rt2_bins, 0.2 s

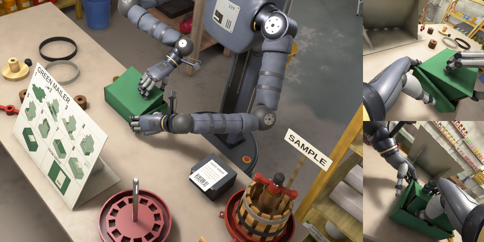R 480 35 106, 33 3 -94, 94 8 33, 59, tips 14 11 124, 21 85 125, 4 85 125, -12 84 122, -27 86 110. L 540 83 59, -37 -69 -62, -91 40 10, 96, tips 15 12 123, 21 -106 124, 4 -106 125, -13 -107 122, -27 -103 103. Base. Camera 1146 917 1140, -47 -50 -73, -79 61 10

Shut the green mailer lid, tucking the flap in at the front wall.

0 123 128 127 127 134 129 94 129 124 129 128 132 129 128 132 129 128 132 128 128 130 128 128 128 128 128 128 128 0 128 128 128 128 128 128 128 128 128 128 128 128 128 128 128 128 128 128
